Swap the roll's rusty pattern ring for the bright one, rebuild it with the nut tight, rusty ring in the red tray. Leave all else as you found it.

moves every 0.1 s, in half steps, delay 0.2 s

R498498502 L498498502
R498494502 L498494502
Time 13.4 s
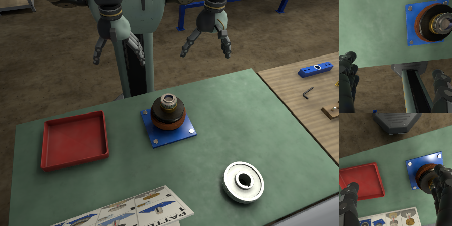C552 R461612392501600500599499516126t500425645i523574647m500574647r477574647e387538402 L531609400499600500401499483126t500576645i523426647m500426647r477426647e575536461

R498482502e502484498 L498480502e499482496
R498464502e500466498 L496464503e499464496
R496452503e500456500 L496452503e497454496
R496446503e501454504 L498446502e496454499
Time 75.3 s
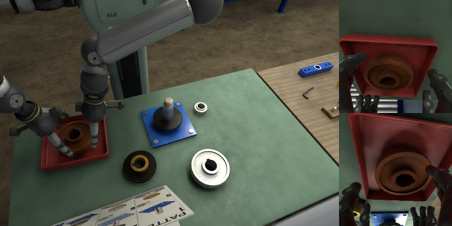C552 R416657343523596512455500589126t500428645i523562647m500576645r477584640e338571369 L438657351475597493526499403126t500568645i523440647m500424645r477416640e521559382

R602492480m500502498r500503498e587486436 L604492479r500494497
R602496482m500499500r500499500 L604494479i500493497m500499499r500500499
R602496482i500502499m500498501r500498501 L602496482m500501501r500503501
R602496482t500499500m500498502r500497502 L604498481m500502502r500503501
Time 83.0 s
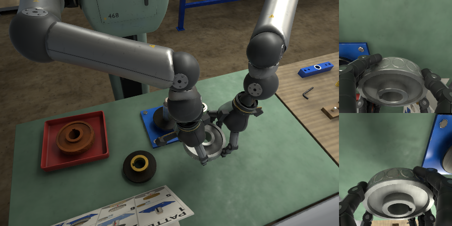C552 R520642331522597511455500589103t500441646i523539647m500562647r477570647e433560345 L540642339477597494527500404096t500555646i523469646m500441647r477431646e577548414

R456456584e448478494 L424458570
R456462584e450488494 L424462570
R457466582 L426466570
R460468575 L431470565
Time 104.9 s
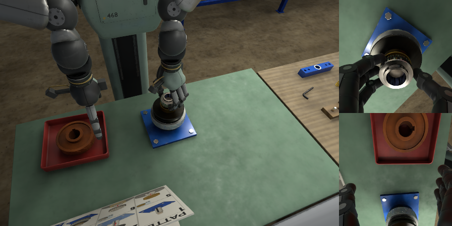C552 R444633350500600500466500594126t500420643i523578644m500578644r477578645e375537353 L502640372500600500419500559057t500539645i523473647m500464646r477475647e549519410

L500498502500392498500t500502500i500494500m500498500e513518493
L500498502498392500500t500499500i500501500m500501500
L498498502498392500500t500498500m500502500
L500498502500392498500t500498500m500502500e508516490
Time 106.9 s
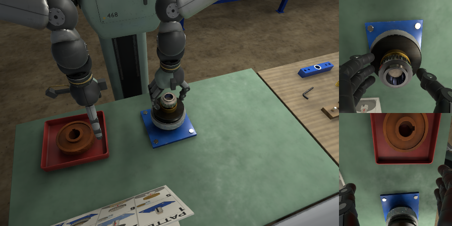C552 R444633350500600500466500594126t500420643i523578644m500578644r477578645e375537353 L501639372500600501594500534073t500546645i523456647m500455647r477456647e562538404

L500500502500404500500
L499500504500424500500e502510498
L500498502500446500500
L500498502498472500500
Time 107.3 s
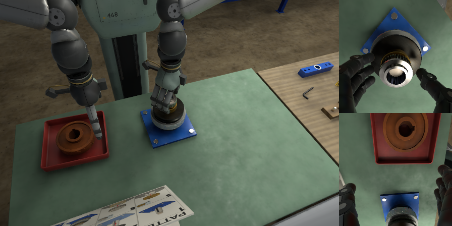C552 R444633350500600500466500594126t500420643i523578644m500578644r477578645e375537353 L501639372499600501543500590073t500546645i523456647m500455647r477456647e564542403

L500498502498490500500
hold
hold
L500500502500506500500t500497500i500504500m500503500r500503500
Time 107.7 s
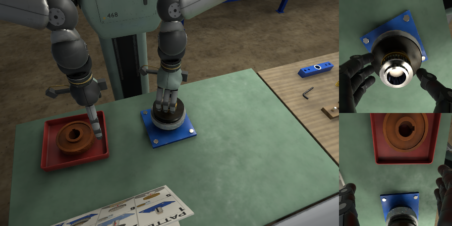C552 R444633350500600500466500594126t500420643i523578644m500578644r477578645e375537353 L501639372499600500518500598073t500546645i523456647m500455647r477456647e564542403

L500500502500510500500t500493500i500507500m500507500r500507500
L500498502500512500500t500490500i500510500m500510500r500510500
L500498502500514500500t500488500i500511500m500512500r500512500
L499498504500526500500t500488500i500512500m500512500r500512500
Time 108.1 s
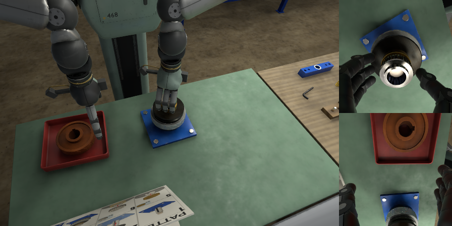C552 R444633350500600500466500594126t500420643i523578644m500578644r477578645e375537353 L501639372499600500522500598069t500544645i523459647m500458647r477458647e564542403

L499500504500546500500t500492500i500512500m500512500r500512500
L500500502500572500500t500502500i500512500m500499500r500512500e492488500
L500498502500596500500i500512500r500512500
L498500502500608500500m500499499r500500499
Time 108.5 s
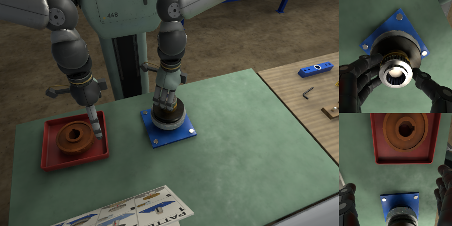C552 R444633350500600500466500594126t500420643i523578644m500578644r477578645e375537353 L501639372499600501542500591051t500535645i523471647m500467647r477472647e564542403

L501500504500612500500t500486497i500504498m500508498r500502498e488484502
L503500505500612500500t500473493i500507496m500514497r500506497
L503500505500612500500t500466489i500512495m500518496r500513496
L501498504500614500500i500515495e486480503
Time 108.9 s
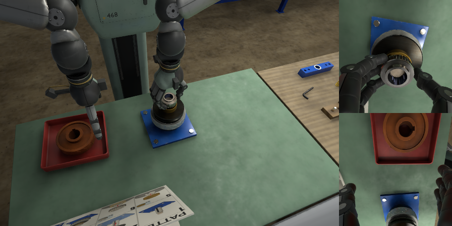C552 R444634350500600500466500594126t500420643i523578644m500578644r477578645e375537353 L501639372500600501594500534053t500538645i523477648m500467646r477477646e561538404

L501498504500612500500t500470490r500514496
L501498506500614500500
L501498506500612500500e486480503
L501498506500612500500
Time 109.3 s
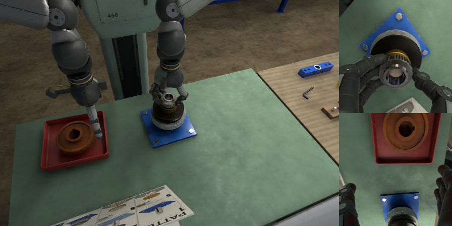C552 R444633350500600500466500594126t500420643i523578644m500578644r477578645e375537353 L501639372500600500587500451048t500534645i523476646m500468646r477477646e560534405

L501498506500612500500
L503498505500614500500e485482505
L503498504500612500500
L503498504500612500500
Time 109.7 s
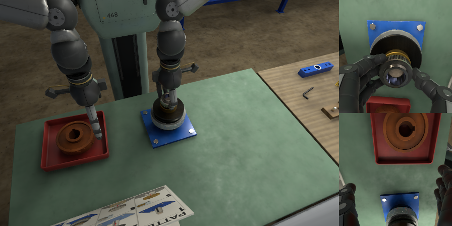C552 R444633350500600500466500594126t500420643i523578644m500578644r477578645e375537353 L501639372500600500520500402048t500534645i523476646m500468646r477477646e558531406

L503498504500614500500e487482505
L503498504500612500500
L503498504500612500500e485482507
L503500504500612500500
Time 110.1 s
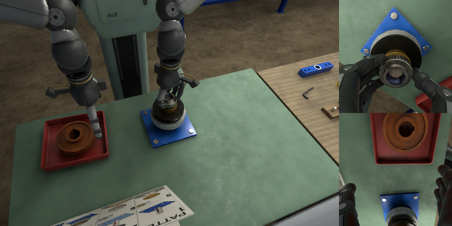C552 R444633350500600500466500594126t500420643i523578644m500578644r477578645e375537353 L501639372500600500439500421048t500534645i523476646m500468646r477477646e555526407

L503498504500614502500e485482505
L503498504500612502500
L503500504500612500500
L501500504500612500500e481484506
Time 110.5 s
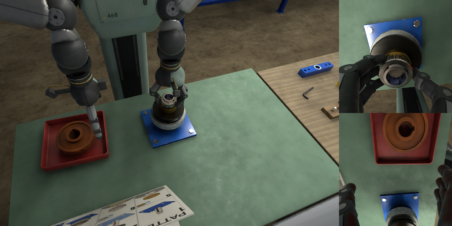C552 R444633350500600500466500594126t500420643i523578644m500578644r477578645e375537353 L501639372500600500400500495048t500534645i523476646m500468646r477477646e551522409

L500500502500608502500
L500498502500594502500
L501498504500572502500
L501500504500542500500
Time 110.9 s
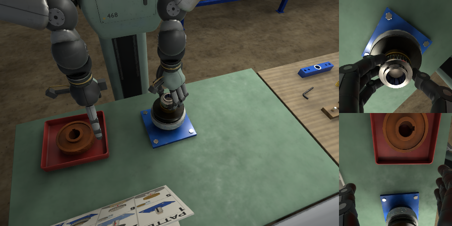C552 R444634350500600500466500594126t500420643i523578644m500578644r477578645e375537353 L501640372500600499430500572048t500534645i523476646m500468646r477477646e548518410

hold
L501498504502502500500
hold
hold
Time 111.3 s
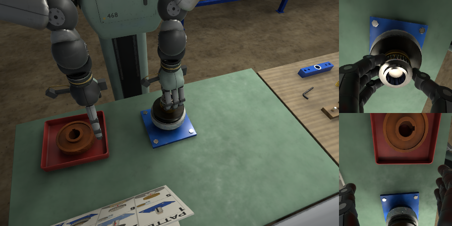C552 R444633350500600500466500594126t500420643i523578644m500578644r477578645e375537353 L501640372500600499459501591048t500534645i523476646m500468646r477477646e546517410

L501498504500494500500t500478494i500512496m500514497r500510497
L501500504500488500500t500492498i500504499m500505499r500503499
L501500504500488502500t500501500i500499500m500499500r500499500
L501498504500486502500e500500498
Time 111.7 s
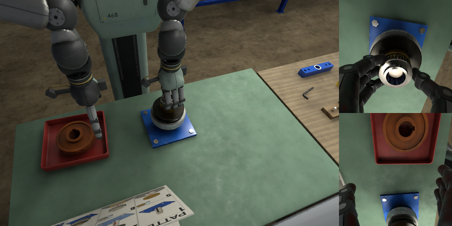C552 R444633350500600500466500594126t500420643i523578644m500578644r477578645e375537353 L501640372500600500457500590048t500534645i523476646m500468646r477477646e546517410

L501500504500478500500t500501500i500499500
L500500502500466500500t500501500m500499500r500499500
L500498502500444500500t500503500i500497500m500498500r500497500
L500498502500422500500t500507500i500491500m500494500r500491500
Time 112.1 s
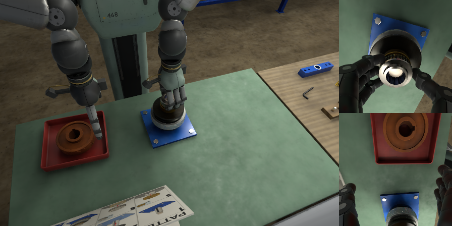C552 R444633350500600500466500594126t500420643i523578644m500578644r477578645e375537353 L502640372499600499446500584052t500536645i523474647m500466646r477475646e547517410

L500498502500406500500t500511500i500483500m500489500r500485500
L500498502500396498500t500511500i500484500m500489500r500484500e511516494
L500500502500392498500t500507500i500489500m500494500
L498500502500392498500t500502500m500499500
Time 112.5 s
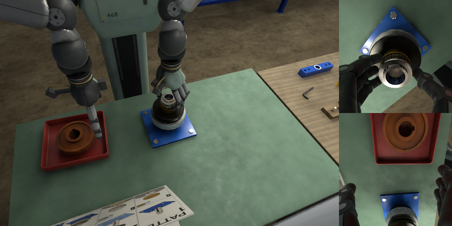C552 R444633350500600500466500594126t500420643i523578644m500578644r477578645e375537353 L501640372499600500410499543063t500541645i523466647m500461646r477468646e550520409

L500498500498392500500t500499500i500499500e513516493
L500498502498390500500
L500498502500392498500m500501500
L500500502500392498500
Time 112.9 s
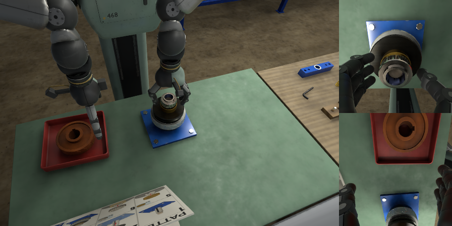C552 R444633350500600500466500594126t500420643i523578644m500578644r477578645e375537353 L501640372500600499407500463074t500547645i523456647m500455647r477456646e553524408

L500498502500392500500e511518494
L500498502500392500500
L500498502498390498500
L498500502498392498500e509518492
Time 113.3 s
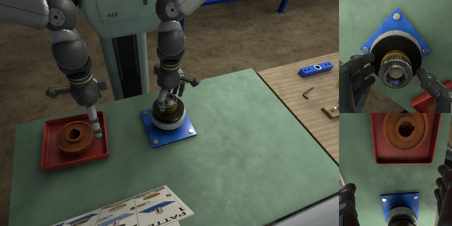C552 R444633350500600500466500594126t500420643i523578644m500578644r477578645e375537353 L502640372500600500464500407073t500546645i523456647m500455647r477456646e556528407

L498500502500392500500
L500498502500392500500e509518494
L500498502500390500500
L500498502500390500500
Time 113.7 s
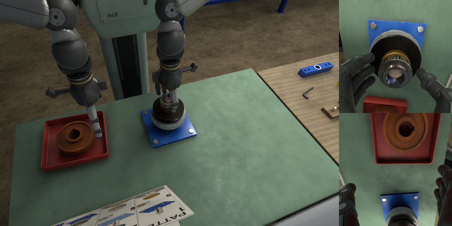C552 R444633350500600500466500594126t500420643i523578644m500578644r477578645e375537353 L501640372501600500553500415073t500546645i523456647m500456647r477456646e558533405

L500500502500390500500e509518496
L500500502500392498500
L500498502500392498500
L500498502498392500500e510516498
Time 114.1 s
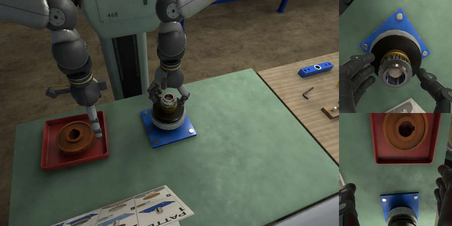C552 R444633350500600500466500594126t500420643i523578644m500578644r477578645e375537353 L501640372500600501596500473073t500546645i523456647m500456647r477456646e560536404

L500498502498390500500
L501498504500390500500
L500498502500396500500
L500500502500406500500e504512497
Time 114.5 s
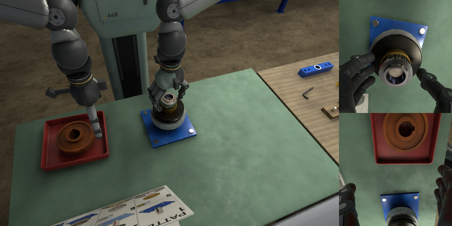C552 R444633350500600500466500594126t500420643i523578644m500578644r477578645e375537353 L501640372500600500585500552073t500546645i523456647m500456647r477456646e562539404

L498500502500422500500
L498498502500444500500
L500498502500470500500
hold
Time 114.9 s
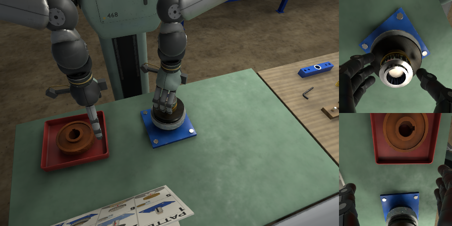C552 R444633350500600500466500594126t500420643i523578644m500578644r477578645e375537353 L501640372499600501530499595073t500546645i523456647m500456647r477456646e564543403

hold
L500498502498506500500t500498500i500501500m500502500r500502500
L500498502498510500500t500495500i500505500m500505500r500505500
L500498502500512500500t500491500i500508500m500509500r500509500
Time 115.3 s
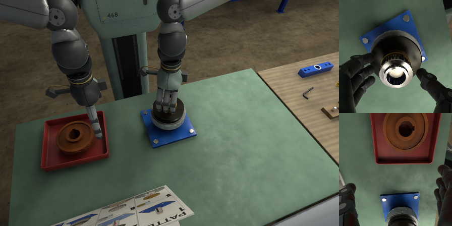C552 R444633350500600500466500594126t500420643i523578644m500578644r477578645e375537353 L501640372499600501517499598073t500546645i523456647m500456647r477456646e564543403

L500500502500514500500t500489500i500511500m500511500r500511500
L498500502500526500500t500488500i500512500m500512500r500512500
L499500504500546500500t500488500i500512500m500512500r500512500
L500498502500572500500t500501500i500512500m500508500r500512500e492486502
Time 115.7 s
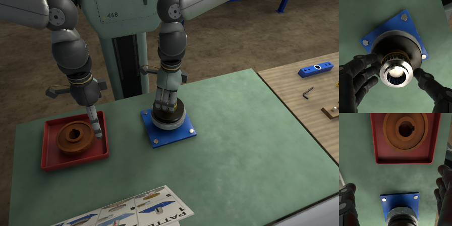C552 R444633350500600500466500594126t500420643i523578644m500578644r477578645e375537353 L501640372499600500529500596056t500538645i523464647m500465647r477465646e564543403

L500498502500596500500i500512500m500499500r500512500
L500500502500608500500i500512499r500512500e490482502
L499500506500610500500t500493499i500502499m500504499r500500499
L502500508500612500500t500480496i500506497m500510498r500503498
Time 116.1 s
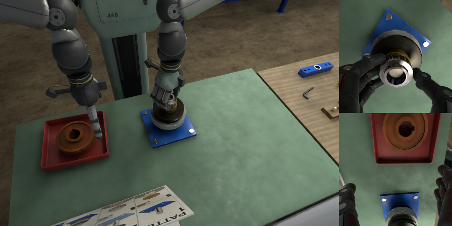C552 R444633350500600500466500594126t500420643i523578644m500578644r477578645e375537353 L501640372499600500571500570052t500537645i523475647m500468647r477476647e563541403

L504500507500614500500t500469491i500511495m500516496r500508496e491482504
L503500505500614500500t500468490i500515495m500516496r500512496e486478503
L501498506502612500500i500516495m500518496r500514496
L501498506502614500500
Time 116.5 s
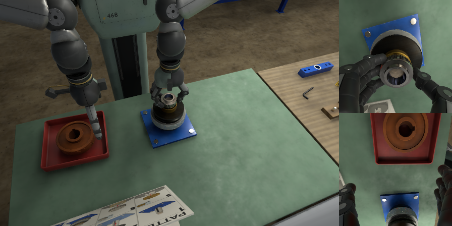C552 R444633350500600500466500594126t500420643i523578644m500578644r477578645e375537353 L501640372500600500600500493049t500535645i523476647m500468647r477477646e561537404

L501498506500614500500e489482504
L501498506500612500500
L503498505500612500500e487480505
L503498504500614500500
